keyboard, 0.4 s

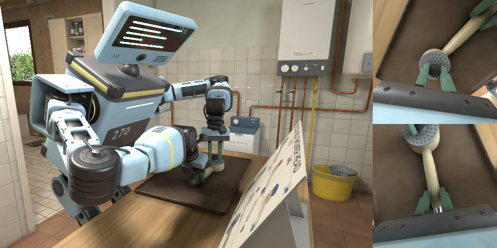R 41 371 779, 25 87 41, 85 0 -52, 24. L 117 333 903, 0 100 -1, -100 0 3, 26. Base. Camera 1197, 0 21 98, 100 0 0

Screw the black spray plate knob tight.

R> x24 L> q3 z15
